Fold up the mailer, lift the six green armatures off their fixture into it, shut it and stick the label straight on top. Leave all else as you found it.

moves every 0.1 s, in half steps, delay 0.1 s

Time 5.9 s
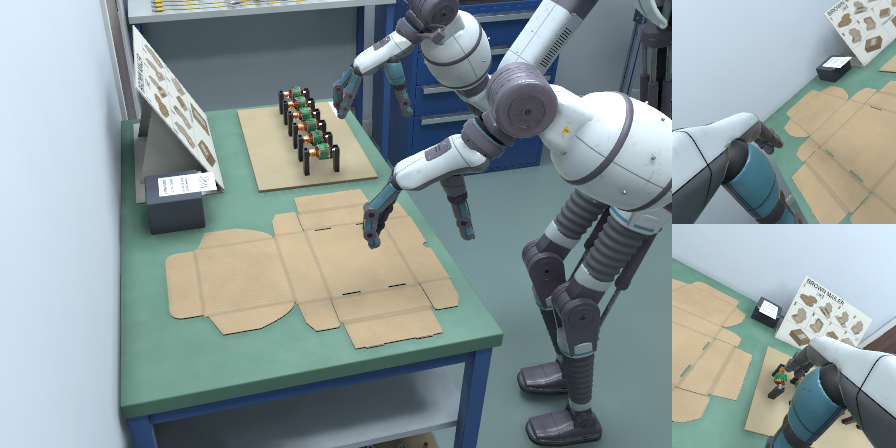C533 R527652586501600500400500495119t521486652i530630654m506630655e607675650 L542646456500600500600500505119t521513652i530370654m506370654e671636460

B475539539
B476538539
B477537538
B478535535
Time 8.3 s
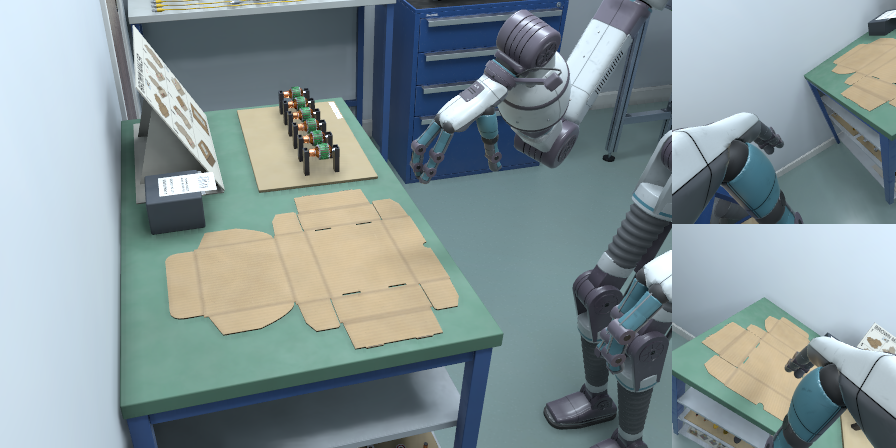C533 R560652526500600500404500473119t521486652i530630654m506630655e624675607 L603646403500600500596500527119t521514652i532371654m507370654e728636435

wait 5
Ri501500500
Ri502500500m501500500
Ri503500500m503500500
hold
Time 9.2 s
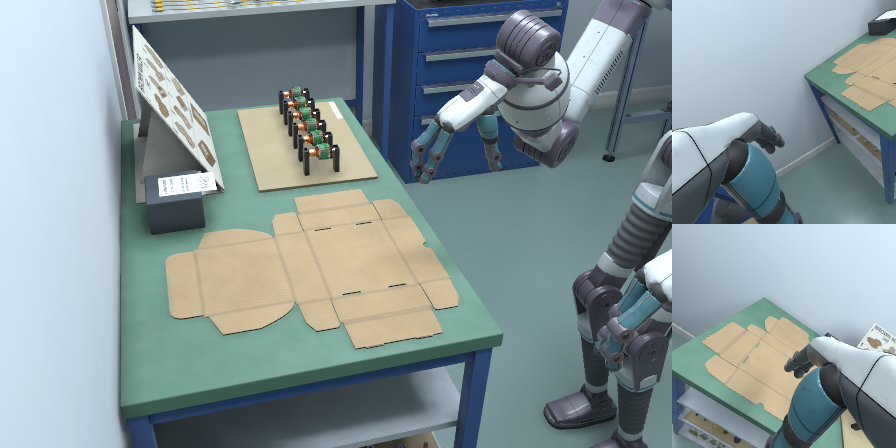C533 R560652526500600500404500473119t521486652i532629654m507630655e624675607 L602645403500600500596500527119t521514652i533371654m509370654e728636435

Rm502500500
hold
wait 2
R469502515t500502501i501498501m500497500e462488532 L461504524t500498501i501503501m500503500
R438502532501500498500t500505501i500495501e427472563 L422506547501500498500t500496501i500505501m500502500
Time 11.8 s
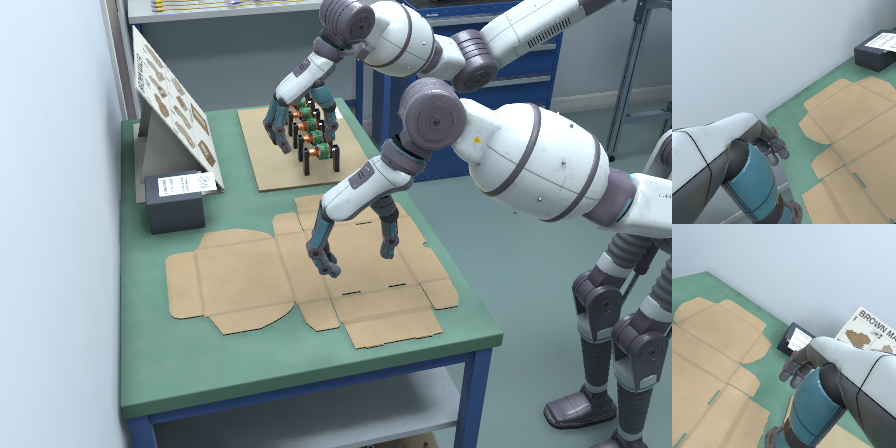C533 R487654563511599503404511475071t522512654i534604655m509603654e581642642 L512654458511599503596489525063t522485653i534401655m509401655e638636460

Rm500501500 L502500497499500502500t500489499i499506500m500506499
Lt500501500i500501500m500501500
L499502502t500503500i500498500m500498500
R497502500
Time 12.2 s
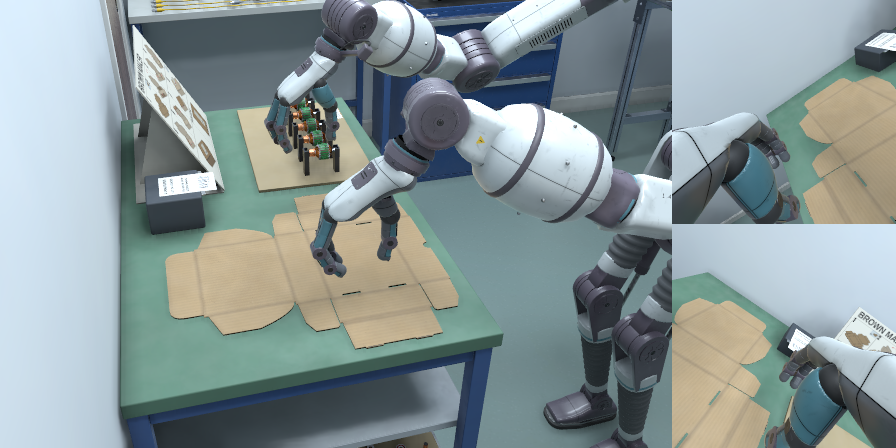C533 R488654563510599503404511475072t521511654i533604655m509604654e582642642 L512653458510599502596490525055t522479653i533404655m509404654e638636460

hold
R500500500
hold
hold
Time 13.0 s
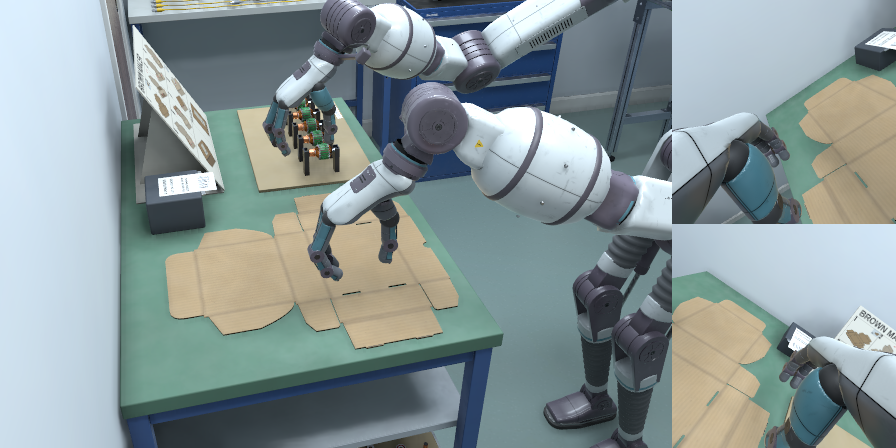C533 R487662563511599503404511475072t521511654i533604655m509604654e584645642 L512662458510599502596489525060t522482653i534402655m509402654e639639461

R493616500e527536510 L492618497
R496600499 L494600498
R500594503 L500592500
R502572501 L502572501
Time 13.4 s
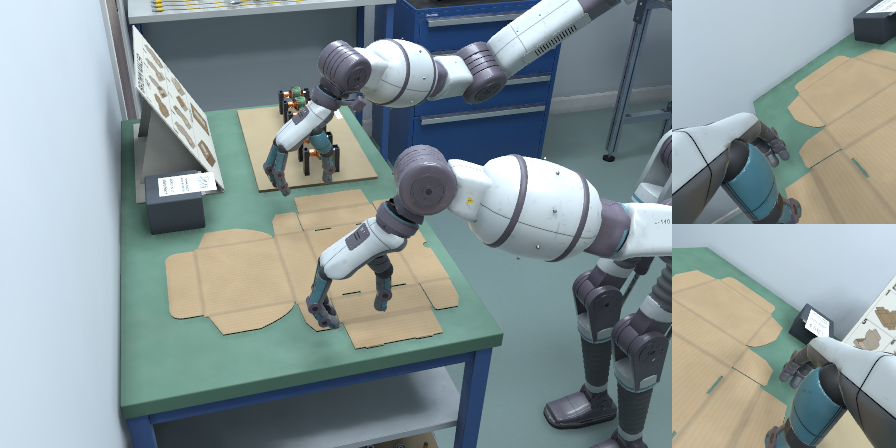C533 R486683563511599503404511475072t521511654i533604655m509604654e589651643 L511683458511599503596489525060t522482653i534402655m509402654e642646465

R500550500 L500552500
R500528500 L500530500
R502518501i500501500
Ri501502500
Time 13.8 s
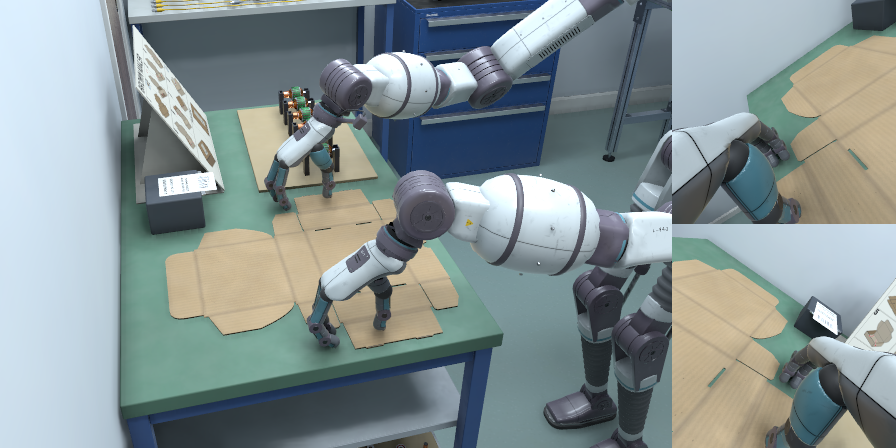C533 R486688563509600502404509475072t521511654i533603655m509604654e590653643 L511689458510599502596490525060t522482653i534402655m509402654e643647466

Ri501502500 L498508499
Ri501503500
R509512501 L507506500
R523506506m501501501 L524504505
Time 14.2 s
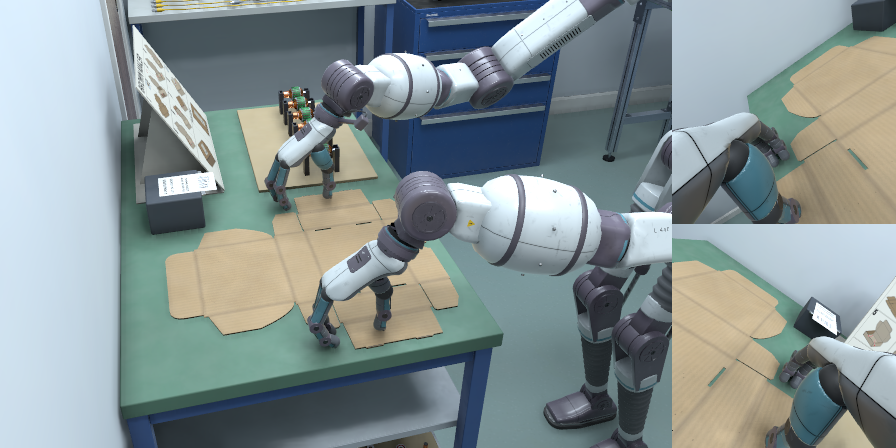C533 R486688563508600502404508475073t521511654i533604654m509605654e591654644 L511689458509600502596491525061t522482653i534401655m509402654e644648466

R535502510 L537504510
R543502512 L546504511
R551502512 L552504513i500503500
R561504514i500498500m499498500 L561504514
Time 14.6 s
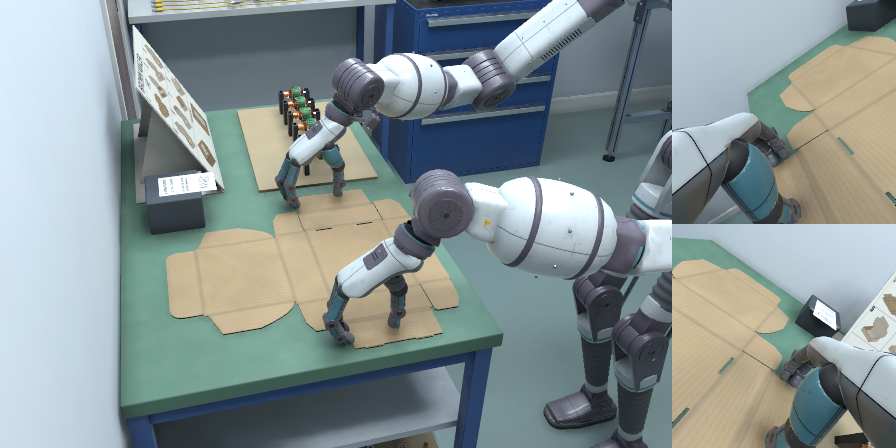C533 R494688565508600502404509475075t521511654i534606654m510606655e595657649 L519689460508600502596491525061t522482653i534400655m509401654e652652463

R569504520 L569504517i500503500
R574504521i499498500 L573504518i500503500
R575504519m500498500 L575504519e564514477
R574504521e534518542 L573504518e562510478
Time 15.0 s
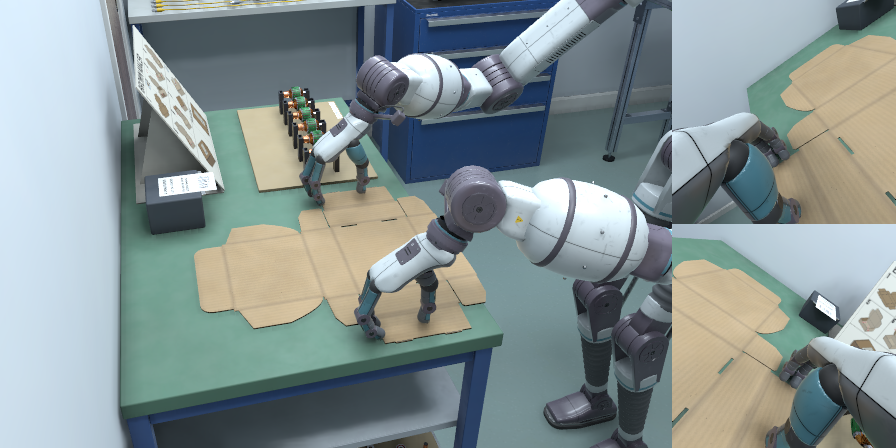C533 R508688569508600502404509475073t521511654i534605654m509605654e603663656 L533689464508600502596491525060t522482653i534402655m509401654e665656459

R572504520 L572504517e561510480
R572504520 L570504519e561510484
R567504516 L566506518
R558504515 L558504515
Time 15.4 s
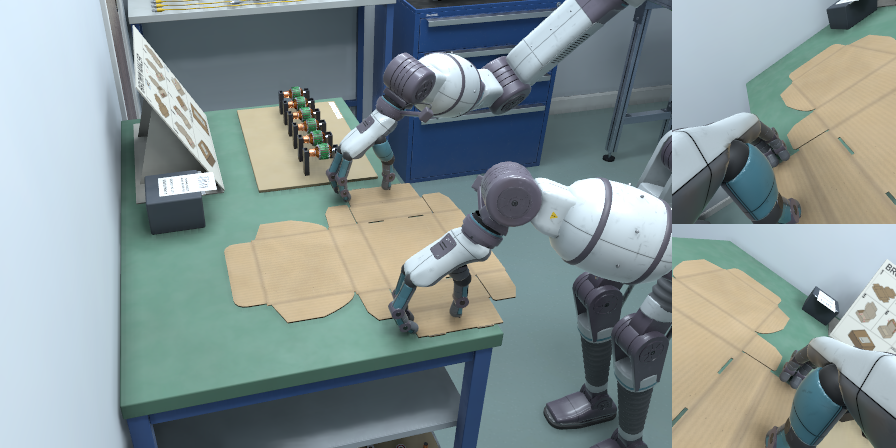C533 R522688573509600502404509475072t521511654i533604654m509604654e610667664 L547689467509600502596491525060t522482653i534403655m509401654e677658456

R537494510 L535498510
R508476503m500500501 L502486501
R494466491498494503500m500501501 L471474489508498503500i499500500
R501472481492484514500m500501500 L455466477518498513500i500499500
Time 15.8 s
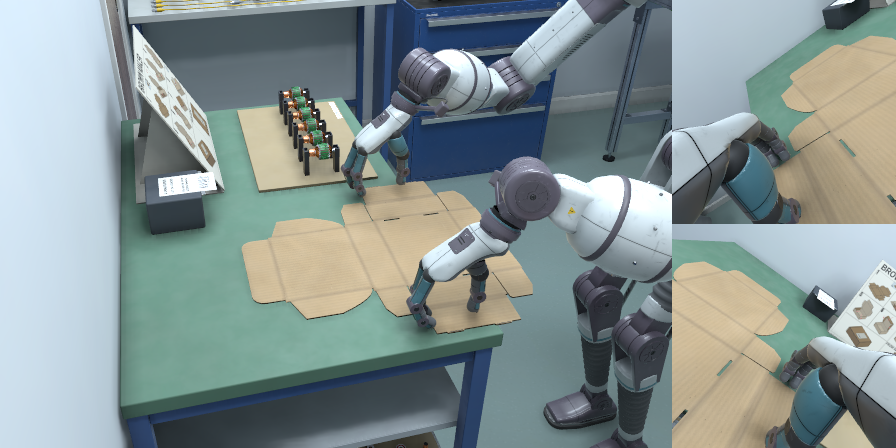C533 R525683573508600502404508474072t521511654i533604654m509604655e610666666 L548686467508600504596491525059t522482653i534404655m509401654e679658455

R520488475489476522500i500501500 L452470471525498520500i500498500
R527488473488474526500 L449466468528498525500
R527486473487474528500t500499500m500501500 L447470471531498525500
R525492472487474528500 L443482473531496525500
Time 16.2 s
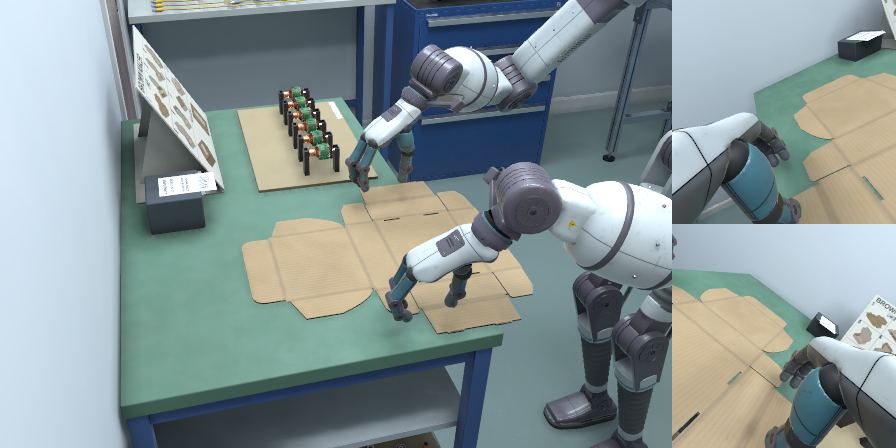C533 R529680568492600495410490458073t521511654i533605654m509605655e616668672 L538679462494597522597500526060t522482653i534402655m509401654e676658456

R525494472490472527500i500501500m500501500 L440494474532496523500
R528492468492472529500 L438500477532496523500
R532494466495472528500m500501500 L438504477534496522500
R534496463497472528500 L438506480532496521500
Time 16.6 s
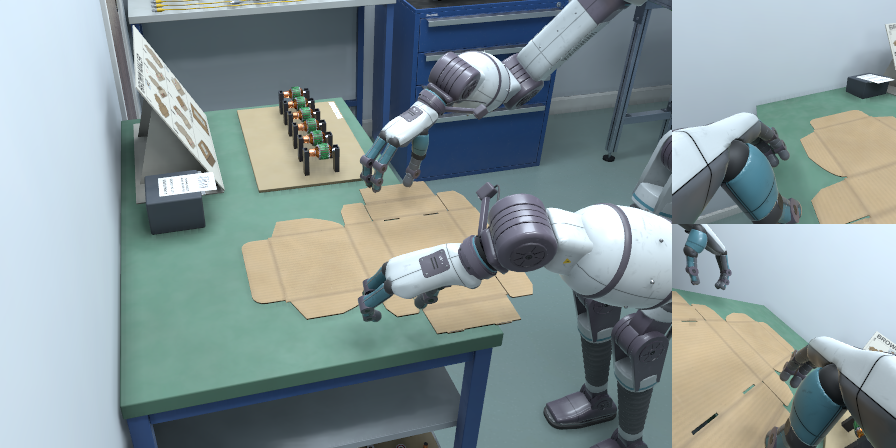C533 R533678561474596486423471443075t521511654i533605654m509606655e621669678 L525678459479588543595508529060t522482653i534402655m509401654e670660461

R535498461502472528500t500499500i500501500 L438508480533494519500
R536500460507472527500 L436510483534494517500
R536504460513474527500 L436514483536494516500
R536502460515474528500 L436516486536494516500
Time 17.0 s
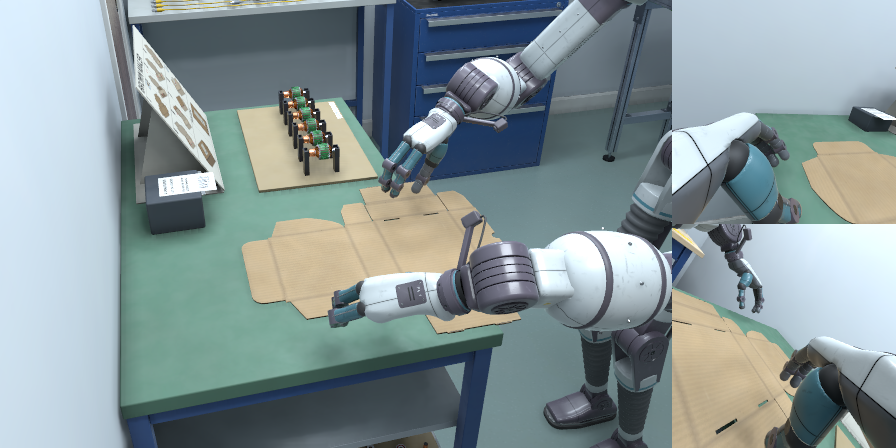C533 R540678553459590485442461428076t521510654i533606654m509606655e623669681 L512679456468572561593512535060t522482653i534402655m509401654e659660467

R538504458515474528500m500501500 L436518486536494516500
R538506461515474528500 L438520487535494513500
R539506464515476528500 L437522489536496511500
R539506464515478528500e492494501 L435528490536496511500
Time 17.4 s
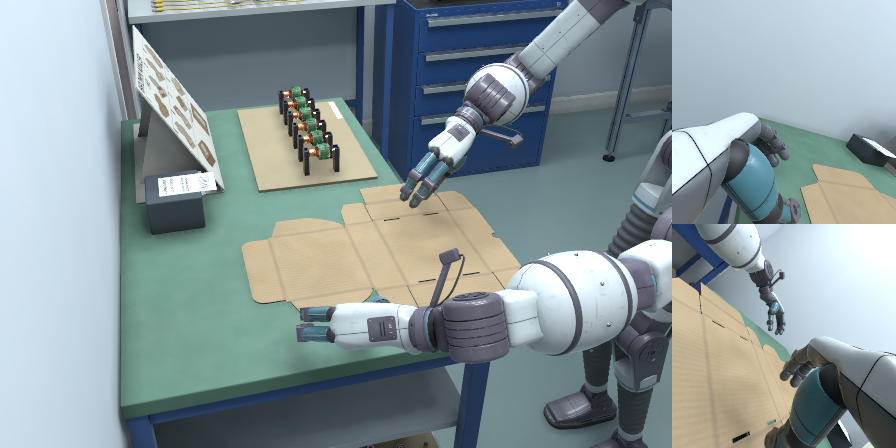C533 R547678545444582486464460416076t521510654i533606654m509607655e622669680 L499682453460551576591510540060t522482653i534402655m509401654e644655474

R540508462515478528500t501499500i500501500m500501500e490494497 L448524497529496508500
R539508464515478528500e491496496 L473514500
R540508465515478528500e496500495 L493504500
R543508464516478529500e496502492 L503500500498498499500
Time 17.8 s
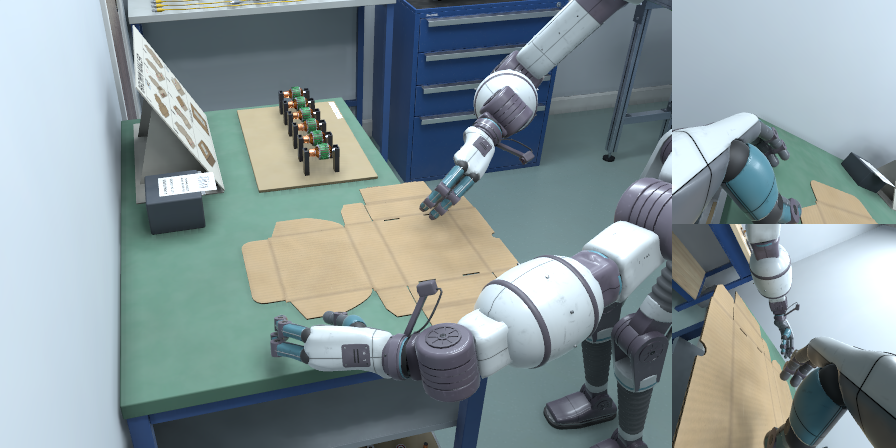C533 R554679538431571485484465408078t522509654i533607654m509607655e621668680 L492685453458540581590508543060t522482653i534402655m509401654e634648476

R543510464516478529500t500499500
R539514466516480529500
R536514467515480531500
R539514466517480532500
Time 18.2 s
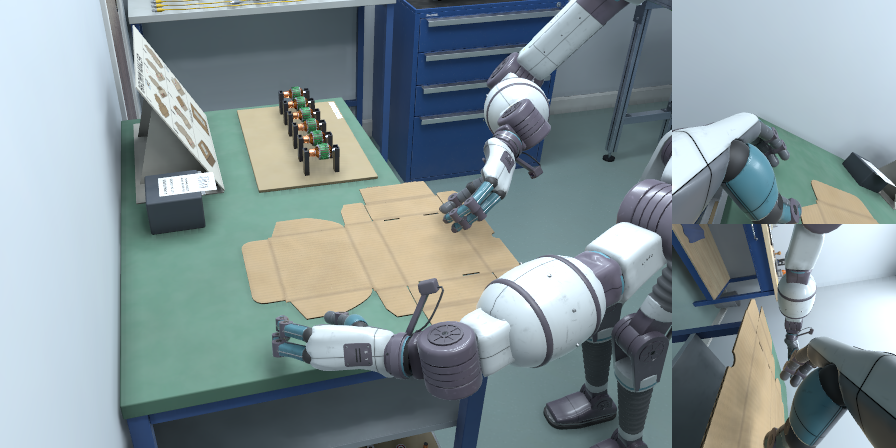C533 R561681531420557481504474404078t522509654i533607654m509607655e620669677 L492684453457540581590508543060t522482653i534402655m509401654e634649476

R541516468517480532500i500501500m500501500
R539516469517482532500
R530514475511486525500
R517510487
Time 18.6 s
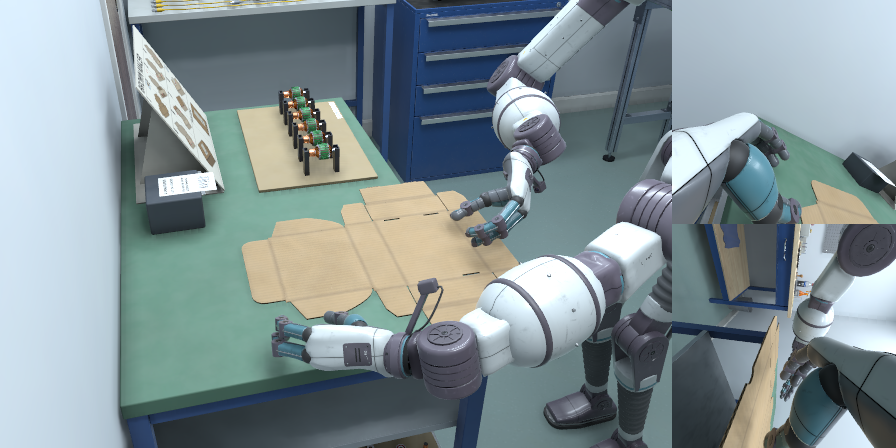C533 R569683524412541476520487403079t522509654i533608654m509608655e621670675 L492684453457540581590508543060t522482653i534402655m509401654e634649476

hold
R499500502
hold
hold
hold
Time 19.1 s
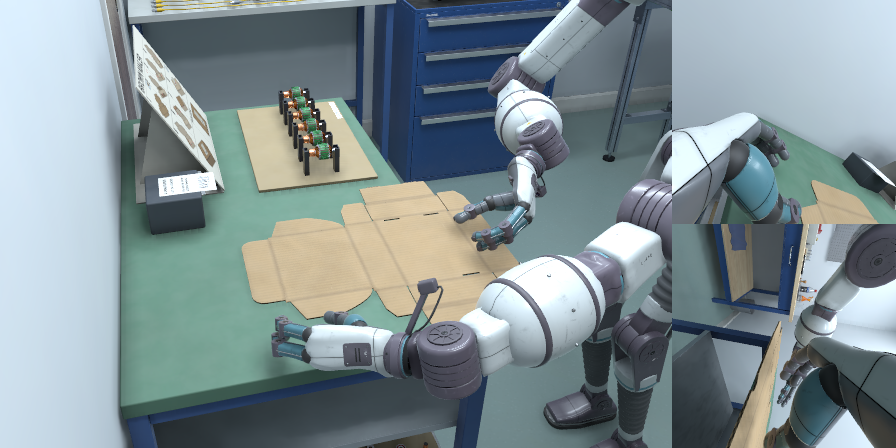C533 R569683524412541475521488403079t522509654i533608654m509608655e621670675 L492684453457540581590508543060t522482653i534402655m509401654e634649477

R500498500
R501496498
R501498498502500501500
hold
hold
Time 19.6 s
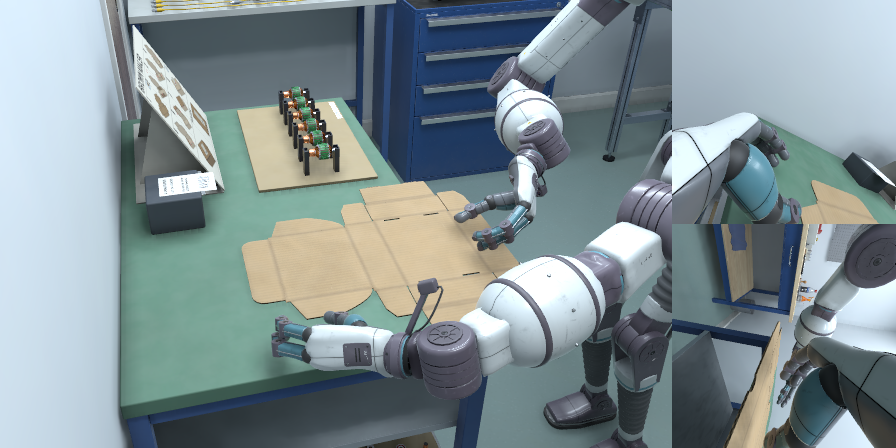C533 R569683524412540476521488403079t522509654i533608654m509608655e621670675 L492684453457540581590508543060t522482653i534402655m509401654e634649477

hold
R499518502
R497536500498502499500
R499542502
R500530500500502500500
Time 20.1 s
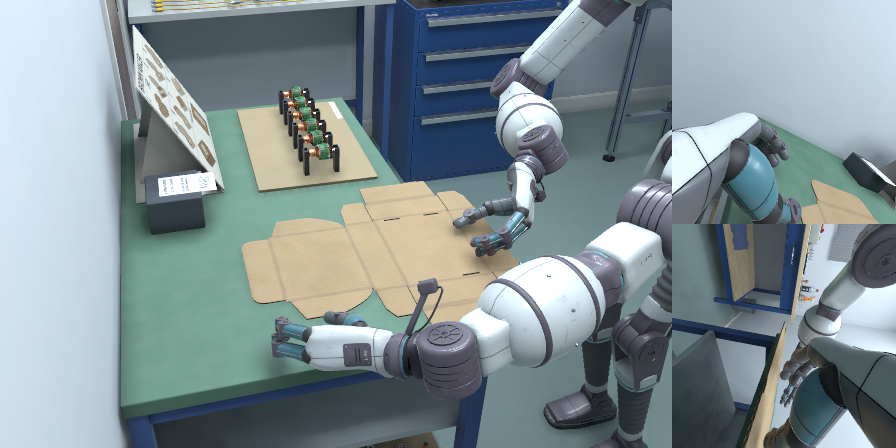C533 R569688524412541476520488403079t522509654i533608654m509608655e624672674 L492685453457540581590508543060t522482653i534402655m509401654e634649477

R500522500
R500522500t501499500 L498502503
R500518500t502499500 L492502529
Ri501500500 L483500557500502500500
